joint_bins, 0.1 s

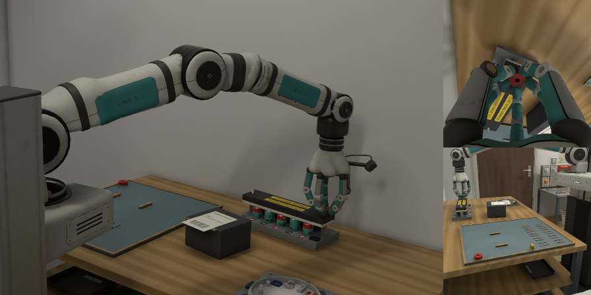R joints 29 67 43 0 70 -165, 704 -357 101, 0 0 -100, -72 70 0, 23, tips 0 -19 147, 18 -6 147, 12 16 146, -12 17 146, -18 -7 146. Torso joints 739. Base. Camera -782 -792 644, 87 43 -26, 45 -89 4

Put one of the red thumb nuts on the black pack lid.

128 126 132 128 125 165 13 128 128 128 128 128 127 128 128 128 128 128 128 128 128 128 128 128 128 128
